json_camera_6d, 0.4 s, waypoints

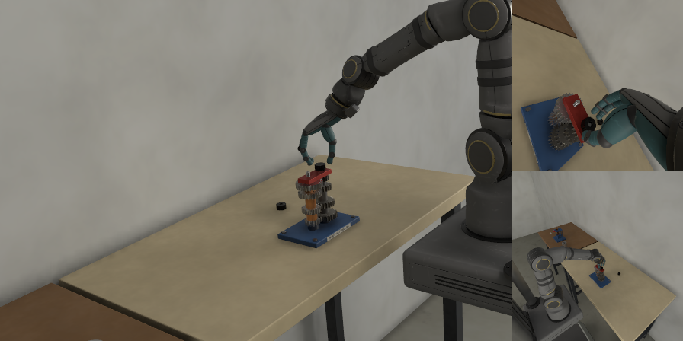R 143 -25 1511, 13 95 30, -94 2 34, 31, tips 13 17 104, 20 61 105, 5 61 105. Base. Camera 624, -11 -94 -31
{"arm": {"position": [0.143, -0.025, 1.511], "rotation": [-0.313, 0.324, -0.893, -0.941, 0.018, 0.337], "gripper": 0.031, "thumb": [0.013, 0.017, 0.104], "index": [0.020, 0.061, 0.105], "middle": [0.005, 0.061, 0.105]}, "base": [0.000, 0.000, 0.000]}

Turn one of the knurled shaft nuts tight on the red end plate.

{"arm": {"position": [0.141, -0.026, 1.510], "rotation": [0.638, 0.172, -0.751, -0.762, 0.285, -0.582], "gripper": 0.031, "thumb": [0.012, 0.018, 0.104], "index": [0.020, 0.061, 0.105], "middle": [0.005, 0.062, 0.105]}, "base": [0.000, 0.000, 0.000]}
